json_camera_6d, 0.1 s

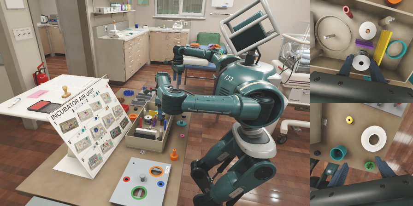R 151 -153 1358, -1 89 45, -27 -44 86, 72. L 34 60 1087, -2 89 45, 24 -43 87, 41. Base. Camera 630, 2 -89 -45
{"right": {"position": [0.151, -0.153, 1.358], "rotation": [-0.964, 0.108, -0.244, -0.266, -0.438, 0.859], "gripper": 0.072}, "left": {"position": [0.034, 0.060, 1.087], "rotation": [-0.970, -0.124, 0.210, 0.243, -0.433, 0.868], "gripper": 0.041}, "base": [0.000, 0.000, 0.000]}

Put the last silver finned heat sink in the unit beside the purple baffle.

{"right": {"position": [0.151, -0.153, 1.358], "rotation": [-0.964, 0.108, -0.242, -0.265, -0.439, 0.859], "gripper": 0.072}, "left": {"position": [0.034, 0.061, 1.088], "rotation": [-0.970, -0.125, 0.210, 0.243, -0.433, 0.868], "gripper": 0.035}, "base": [0.000, 0.000, 0.000]}
